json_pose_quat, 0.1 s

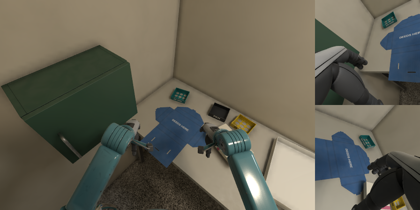R 407 -202 220, 0 0 -100, 100 0 0, 96, tips 15 -12 123, 21 106 124, 4 106 125. L 398 94 253, 0 0 -100, -100 0 0, 96, tips 15 12 123, 21 -106 124, 4 -106 125. Base. Head 1 49. Camera 93 0 812, 66 1 -75, 1 -100 0
{"right": {"position": [0.407, -0.202, 0.220], "rotation": [0.000, 0.707, 0.707, -0.001], "gripper": 0.096, "thumb": [0.015, -0.012, 0.123], "index": [0.021, 0.106, 0.124], "middle": [0.004, 0.106, 0.125]}, "left": {"position": [0.398, 0.094, 0.253], "rotation": [0.000, 0.707, -0.707, 0.001], "gripper": 0.096, "thumb": [0.015, 0.012, 0.123], "index": [0.021, -0.106, 0.124], "middle": [0.004, -0.106, 0.125]}, "base": [0.000, 0.000, 0.000], "head": [0.011, 0.847]}

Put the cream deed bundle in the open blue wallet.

{"right": {"position": [0.408, -0.202, 0.220], "rotation": [0.000, 0.707, 0.707, 0.000]}, "left": {"position": [0.399, 0.094, 0.253], "rotation": [0.000, 0.707, -0.707, 0.000]}, "base": [0.018, -0.049, 0.101]}
